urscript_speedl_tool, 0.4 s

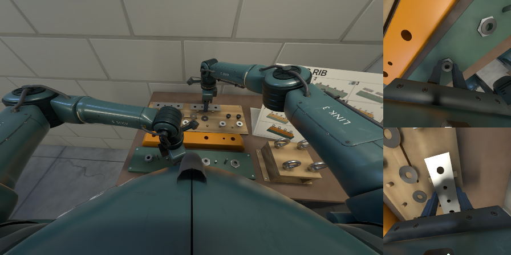R 74 466 506, 0 100 -1, 7 1 100, 43. L -56 447 204, 1 100 0, 45 0 -89, 24. Base. Head 0 52. Camera 1333, 0 79 62, 100 0 0

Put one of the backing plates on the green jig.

speedl(in_tool([0.000, 0.000, 0.000, 0.00, 0.00, 0.00]), a=5) # right
rq_move(177) # right
speedl(in_tool([0.007, 0.003, -0.022, 0.00, 0.00, 0.00]), a=5) # left
rq_move(219) # left
set_base([0.000, 0.000, 0.000])
set_head([0.00, 0.00])
